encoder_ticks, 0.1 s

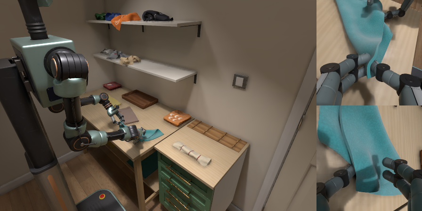R joints -12 -9 82 35 -41 -36, 452 -70 34, 55 46 -70, 78 2 62, 43, tips 0 -31 145, 12 29 147, -12 29 147. L joints -6 3 88 45 -74 13, 414 108 76, 17 -64 -75, -93 -35 8, 0, tips 0 7 143, 12 -6 145, -12 -6 145. Torso joints 878. Base. Camera -109 -893 816, 59 65 -48, 73 -68 -3
1916,1951,2981,2447,1584,1636,43,0,-31,145,12,29,147,-12,29,147,1975,2083,3054,2556,1205,2194,0,0,7,143,12,-6,145,-12,-6,145,878,0,0,2048

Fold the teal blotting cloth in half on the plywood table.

1924,1962,2981,2454,1578,1641,43,0,-31,146,12,29,146,-12,28,146,1974,2083,3055,2556,1205,2195,0,0,-13,132,12,9,137,-12,9,137,878,0,0,2048
